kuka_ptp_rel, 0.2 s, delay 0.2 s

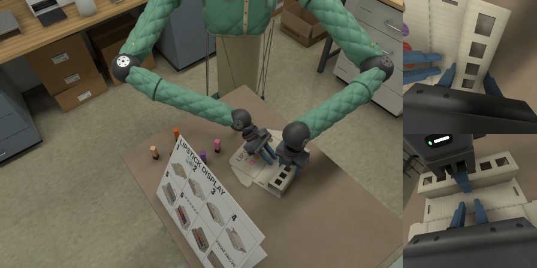R joints 76 21 -98 96 -131 33 35, 799 200 868, 39 65 -65, 86 -51 0, 22. L joints 61 42 -64 93 65 -96 14, 838 265 876, 3 5 -100, 51 86 5, 57. Torso joints 698. Base. Camera 1461 97 1931, -58 -15 -80, -14 99 -8

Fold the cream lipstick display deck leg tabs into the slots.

R: PTP_REL {A1 -0.16, A2 0.20, A3 1.72, A4 2.09, A5 -2.40, A6 6.43, A7 5.47}
R: GRIP(0.0)
L: PTP_REL {A1 0.05, A2 0.16, A3 0.00, A4 0.36, A5 -0.38, A6 -0.02, A7 0.53}
L: GRIP(47.5)
